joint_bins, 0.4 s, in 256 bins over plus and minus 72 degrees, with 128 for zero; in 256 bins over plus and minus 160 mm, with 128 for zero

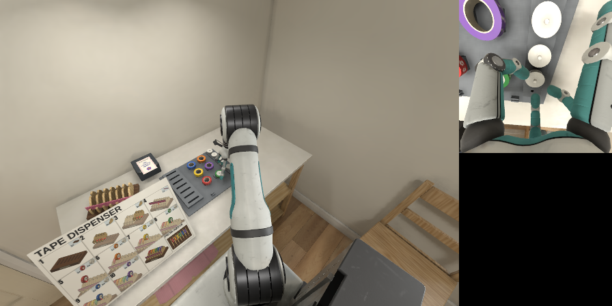R joints 37 48 84 0 47 99, 553 -368 822, 0 0 -100, -72 -70 0, 43, tips 0 -30 133, 113 -36 129, 17 24 133, -17 24 133, -105 -34 136. Torso joints 647. Base. Camera 4 129 1599, 54 -50 -68, -67 -74 0

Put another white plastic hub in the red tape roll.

128 130 128 128 126 128 69 128 128 128 128 128 128 128 128 128 128 128 128 128 128 128 128 128 128 128
